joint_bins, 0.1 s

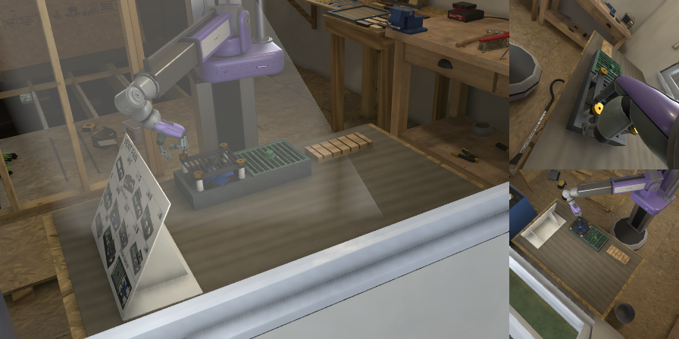R joints 35 86 264 31 -107 -121, 642 -316 123, -1 0 -100, 0 100 0, 20, tips 15 21 122, 16 74 123, 6 36 87, -9 31 78, -18 32 70. Torso joints 691. Base. Camera 2174 -436 870, -85 20 -48, 27 96 -7

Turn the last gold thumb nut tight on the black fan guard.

127 128 130 128 128 129 58 128 128 128 128 128 128 128 128 128 128 128 128 128 128 128 128 128 128 128
